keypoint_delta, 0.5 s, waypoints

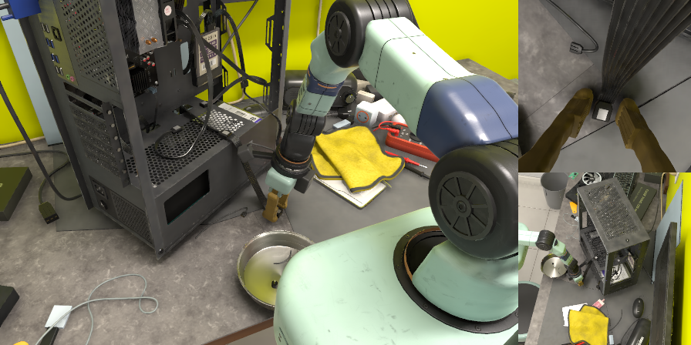R 51 548 534, -15 99 9, 50 0 87, 26. Camera 564, 2 65 76, 100 -3 0

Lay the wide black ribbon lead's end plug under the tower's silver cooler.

R500501502512501521486501476
